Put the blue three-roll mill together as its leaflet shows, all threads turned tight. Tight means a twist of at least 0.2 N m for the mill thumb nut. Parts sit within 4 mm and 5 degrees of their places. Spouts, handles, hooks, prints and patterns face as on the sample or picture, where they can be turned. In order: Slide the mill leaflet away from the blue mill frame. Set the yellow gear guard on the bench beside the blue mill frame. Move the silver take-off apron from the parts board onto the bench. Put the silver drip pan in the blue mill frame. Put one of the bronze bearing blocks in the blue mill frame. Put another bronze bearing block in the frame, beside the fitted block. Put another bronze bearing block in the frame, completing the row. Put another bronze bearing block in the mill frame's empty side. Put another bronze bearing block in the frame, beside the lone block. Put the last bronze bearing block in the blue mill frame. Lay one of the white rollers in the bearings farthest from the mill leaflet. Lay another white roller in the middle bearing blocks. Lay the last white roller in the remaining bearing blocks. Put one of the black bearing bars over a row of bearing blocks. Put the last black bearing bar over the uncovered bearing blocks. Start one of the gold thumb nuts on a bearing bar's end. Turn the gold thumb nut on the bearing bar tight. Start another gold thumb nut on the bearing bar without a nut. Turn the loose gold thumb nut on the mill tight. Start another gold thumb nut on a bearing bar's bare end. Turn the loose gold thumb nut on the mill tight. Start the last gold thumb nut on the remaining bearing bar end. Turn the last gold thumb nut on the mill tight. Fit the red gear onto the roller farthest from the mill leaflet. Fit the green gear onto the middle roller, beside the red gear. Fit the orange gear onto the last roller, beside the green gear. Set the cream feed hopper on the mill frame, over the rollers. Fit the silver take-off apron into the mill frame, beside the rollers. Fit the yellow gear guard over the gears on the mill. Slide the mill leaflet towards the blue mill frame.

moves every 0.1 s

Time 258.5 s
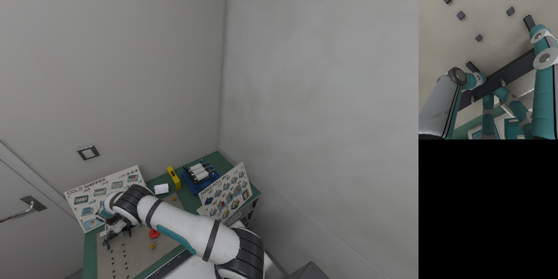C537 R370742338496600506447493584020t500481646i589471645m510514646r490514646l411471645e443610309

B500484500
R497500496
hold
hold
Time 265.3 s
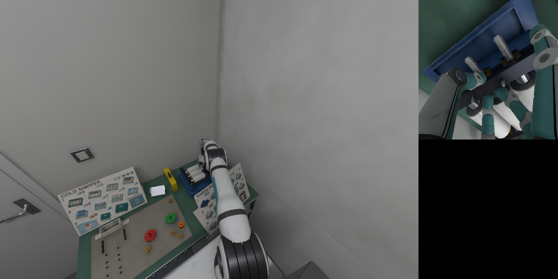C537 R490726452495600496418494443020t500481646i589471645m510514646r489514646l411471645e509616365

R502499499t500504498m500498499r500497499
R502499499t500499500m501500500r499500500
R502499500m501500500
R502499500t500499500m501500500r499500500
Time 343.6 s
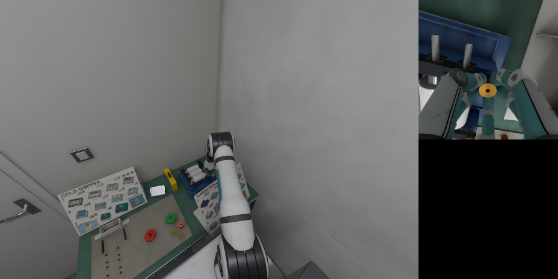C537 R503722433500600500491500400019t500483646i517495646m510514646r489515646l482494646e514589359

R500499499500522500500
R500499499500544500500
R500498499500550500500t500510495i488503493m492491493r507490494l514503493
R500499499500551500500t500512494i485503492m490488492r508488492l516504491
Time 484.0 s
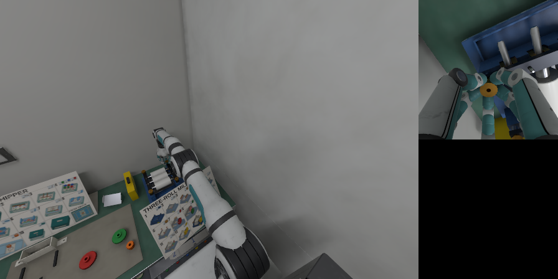C537 R421690434500600500424500435019t500483646i518494646m511514646r490514646l484495646e477607351

R501497498500552500500
R501497498500551500500
R501497498500551500500
R501497498500552500500
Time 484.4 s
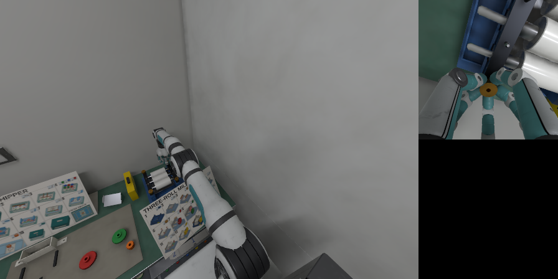C537 R421690434500600500400500508019t500483646i517494646m511514646r489514646l484495646e477606351

R501497499500552500500
R501497499500552500500
R501497499500552500500
R501497499500552500500
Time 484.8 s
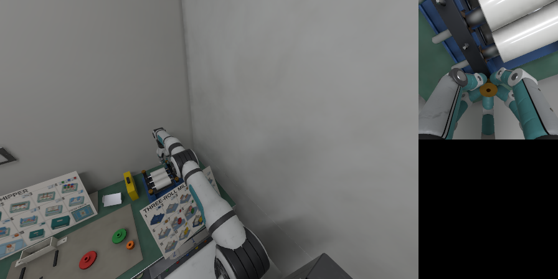C537 R421690434500600500436501577019t500483646i517494646m510514646r489514646l484495646e477607351

R500497499500552501500i483508489r511488491l517503490
R500497499500551501500
R501497499500551500500
R501497499500552500500
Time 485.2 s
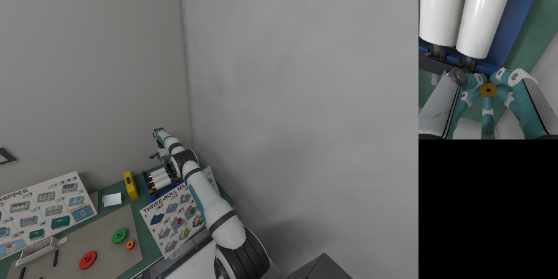C537 R421690434500600499510501599019t500483646i517494646m510514646r489514646l484494646e477607351

R501497499500552500500
R501497499500552500500
R501497499500552500500
R501497499500552500500
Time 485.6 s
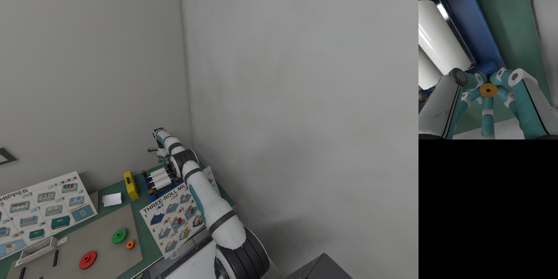C537 R421690434500600499578501562019t500483646i517494646m510515646r489514646l484494646e477607351

R501497499500552500500
R501497499500551500500
R501497499500551500500
R501497499500552500500
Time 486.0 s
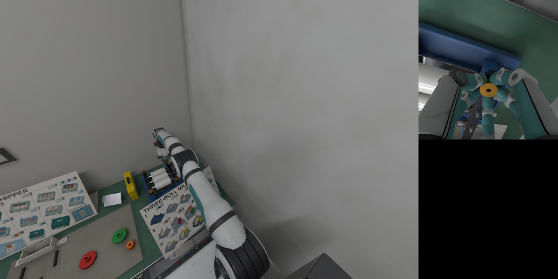C537 R421691434500600499599500488019t500483646i518494646m510515646r489514646l484495646e477607351

R501497499500552500500
R501497499500552500500t500511494i484507491m490486491r512489491
R501497499500538500500t500505497i492503496m495493496r506494496l508501496
R501497499500516500500t500499500i499500500m499500500r500499500l500500501
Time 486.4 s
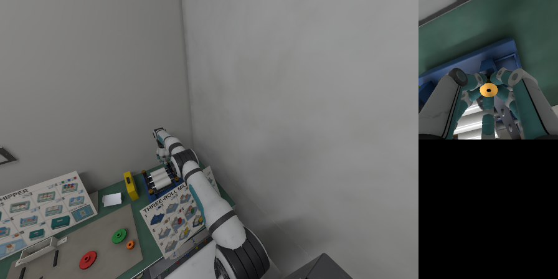C537 R421690434499600499573500431020t500483646i518494647m511515647r489515646l483495646e477607351

Ri500500499m500501500r499500500l499500500
Ri500500499r499500500
R502498499500500500500t500499500i500500499m500500499r500500499l500499499
Rt500498500i501500500m500500499r499501499l499499499
Rt500495500i505499500m503504499r497504499l494497500
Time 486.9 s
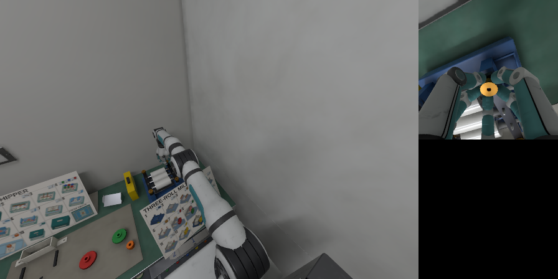C537 R421690434499600499572500430024t500481646i520494646m512517647r488516646l482494646e477607351

Rt500494500i506498500m504505499r496506500l493497500
Ri504499500m503504500r497504500l495498500
Ri502499500r499502501
Rt500499500l499500500
hold
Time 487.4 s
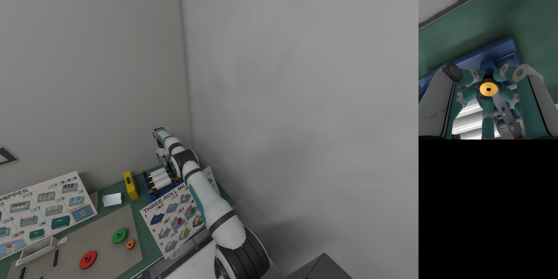C537 R421690434500600499572500431035t500475646i525492646m515521646r485521647l476492646e477607351

R501498499500487500500
R501498499501465500500
R502499499501452500500
R502499498500449500500
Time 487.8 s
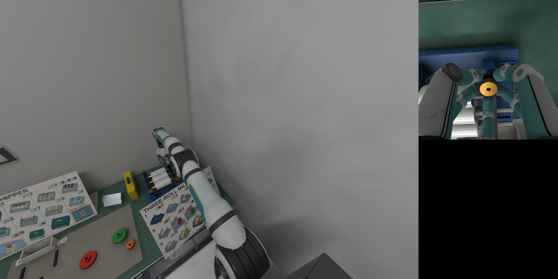C537 R421690434500600500595500469035t500475646i525492646m515521646r485521647l475492646e477606351

R501499499500449501500
R501499499500449501500
R502499499500448500500
R502499499500448500500
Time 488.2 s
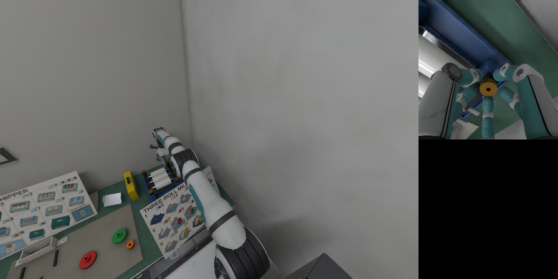C537 R421690434500600500589500546035t500475646i525492646m515521646r485521647l475492646e477606351

R501499499500448500500
R502499499500448500500
R502499499500449501500
R502498499500449501500
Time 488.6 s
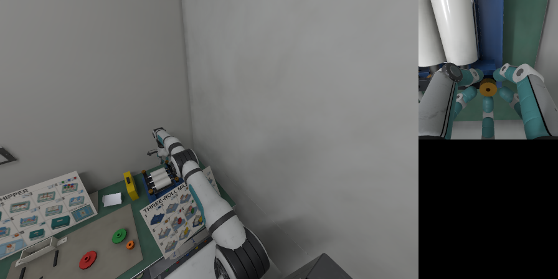C537 R421690434500600500530501595035t500475646i525492646m515521646r485521647l475492646e477606351

R502498499500448500500
R501499499500448500500
R501499499500449500500
R501499499500449500500
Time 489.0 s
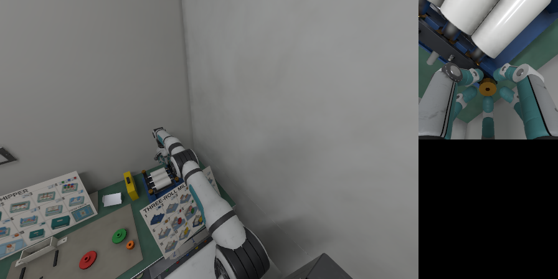C537 R421690434500600499453500588035t500475646i525492646m515521646r485521647l475492646e477607351

R502499499500448501500
R502499499500448501500
R502498499501448500500
R501499499501448500500
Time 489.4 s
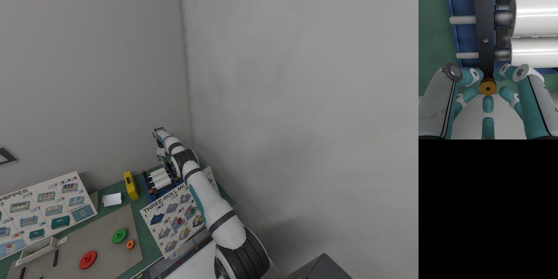C537 R421690434500600500404500527035t500475646i525492646m515521646r485521647l475492646e477606351

R501499499500449500500
R502499499500449500500
R502499499500448500500
R501498499500448501500
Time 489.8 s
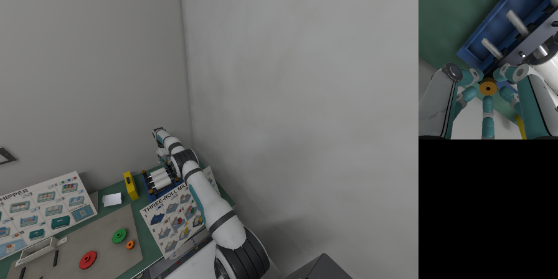C537 R421690434500600500413500451035t500475646i525492646m515521646r485521647l475492646e477607351

R501499499500448501500
R502499499500449500500
R502499499500449500500
R501499499500448501500
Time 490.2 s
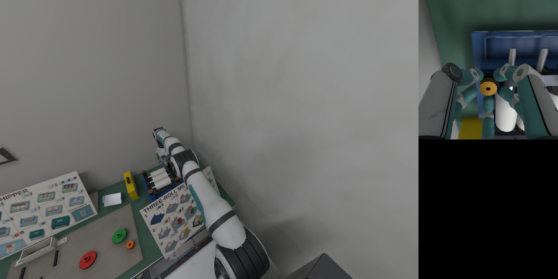C537 R421690434500600499474499403035t500475646i525492646m515521646r485521647l475492646e477607351

R501499499501448501500
R502500499501455500500
R502499499500475500500
hold
